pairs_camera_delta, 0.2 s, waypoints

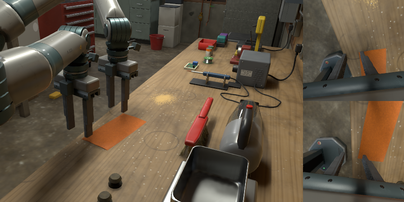R -211 80 803, -5 90 43, 85 27 -46, 60. L -116 17 945, -5 90 43, 85 27 -46, 46. Camera 450, 4 -90 -43

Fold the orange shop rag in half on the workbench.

R: position x=+0 y=-44 z=-32 rotation rx=+0.1 ry=-0.1 rz=+0.1 grip=+30 | L: position x=+10 y=-50 z=-16 rotation rx=+0.0 ry=-0.1 rz=+0.0 grip=+40
